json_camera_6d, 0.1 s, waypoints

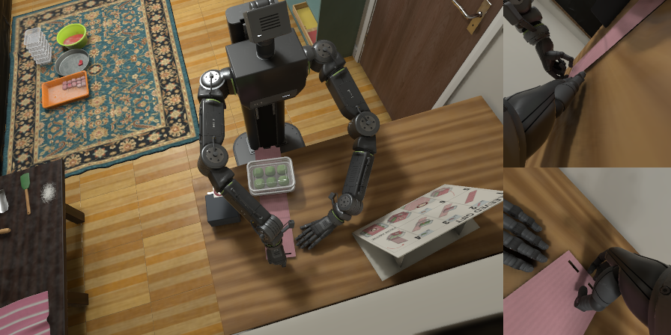R 103 320 1210, 3 20 98, 28 94 -20, 16, tips 14 20 91, 14 60 93, 5 37 63, -8 34 56, -17 33 50. L 246 263 1269, -8 61 79, 88 -33 35, 25, tips 47 -87 62, 23 -121 81, 3 -129 86, -15 -122 82, -33 -103 71. Base. Camera 2049, -9 -42 -90
{"right": {"position": [0.103, 0.320, 1.210], "rotation": [0.960, -0.277, 0.027, 0.277, 0.939, -0.203], "gripper": 0.016, "thumb": [0.014, 0.020, 0.091], "index": [0.014, 0.060, 0.093], "middle": [0.005, 0.037, 0.063], "ring": [-0.008, 0.034, 0.056], "little": [-0.017, 0.033, 0.050]}, "left": {"position": [0.246, 0.263, 1.269], "rotation": [-0.471, -0.718, 0.513, 0.879, -0.329, 0.347], "gripper": 0.025, "thumb": [0.047, -0.087, 0.062], "index": [0.023, -0.121, 0.081], "middle": [0.003, -0.129, 0.086], "ring": [-0.015, -0.122, 0.082], "little": [-0.033, -0.103, 0.071]}, "base": [0.000, 0.000, 0.000]}

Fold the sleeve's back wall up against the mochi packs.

{"right": {"position": [0.102, 0.314, 1.205], "rotation": [0.959, -0.281, 0.033, 0.283, 0.946, -0.160], "gripper": 0.016, "thumb": [0.014, 0.020, 0.090], "index": [0.013, 0.058, 0.093], "middle": [0.005, 0.037, 0.062], "ring": [-0.009, 0.034, 0.056], "little": [-0.018, 0.033, 0.050]}, "left": {"position": [0.246, 0.263, 1.268], "rotation": [-0.477, -0.715, 0.512, 0.876, -0.335, 0.348], "gripper": 0.025, "thumb": [0.047, -0.087, 0.062], "index": [0.023, -0.120, 0.082], "middle": [0.003, -0.129, 0.086], "ring": [-0.015, -0.122, 0.082], "little": [-0.033, -0.102, 0.072]}, "base": [0.000, 0.000, 0.001]}
